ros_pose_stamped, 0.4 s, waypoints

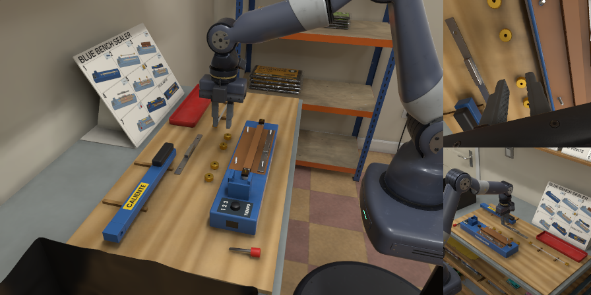R 564 6 987, 0 0 -100, -100 -1 0, 24. Base. Camera 381 759 1408, 20 -82 -54, -97 -25 2
pose: {position: {x: 0.5636, y: 0.0058, z: 0.9872}, orientation: {x: -0.710, y: 0.704, z: -0.001, w: 0.002}}
gripper: {position: 0.0242}
base: {forward: 0.0000, left: 0.0000, turn_left: 0.000}

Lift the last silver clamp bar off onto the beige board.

pose: {position: {x: 0.4423, y: 0.0047, z: 1.0055}, orientation: {x: -0.710, y: 0.704, z: 0.001, w: 0.000}}
base: {forward: 0.0000, left: -0.0001, turn_left: 0.000}
